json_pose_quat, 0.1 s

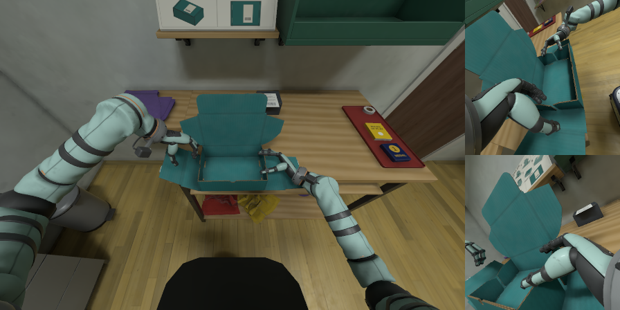R 475 -106 854, 0 99 -14, 99 2 12, 64, tips 16 3 107, 17 76 108, 6 83 106. L 449 148 916, -17 1 -98, -58 81 11, 46, tips 13 -8 105, 18 -66 105, 4 -68 105. Base. Head 0 43. Camera 165 0 1312, 60 0 -80, 0 -100 0
{"right": {"position": [0.475, -0.106, 0.854], "rotation": [0.435, -0.501, -0.565, -0.491], "gripper": 0.064, "thumb": [0.016, 0.003, 0.107], "index": [0.017, 0.076, 0.108], "middle": [0.006, 0.083, 0.106]}, "left": {"position": [0.449, 0.148, 0.916], "rotation": [0.081, 0.309, -0.947, -0.031], "gripper": 0.046, "thumb": [0.013, -0.008, 0.105], "index": [0.018, -0.066, 0.105], "middle": [0.004, -0.068, 0.105]}, "base": [0.000, 0.000, 0.000], "head": [0.001, 0.747]}

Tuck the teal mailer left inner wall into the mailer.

{"right": {"position": [0.476, -0.106, 0.850], "rotation": [0.437, -0.501, -0.563, -0.491], "gripper": 0.056, "thumb": [0.013, 0.008, 0.107], "index": [0.017, 0.077, 0.108], "middle": [0.003, 0.082, 0.106]}, "left": {"position": [0.456, 0.167, 0.912], "rotation": [0.063, 0.245, -0.968, -0.003], "gripper": 0.045, "thumb": [0.013, -0.009, 0.105], "index": [0.018, -0.067, 0.105], "middle": [0.004, -0.067, 0.105]}}
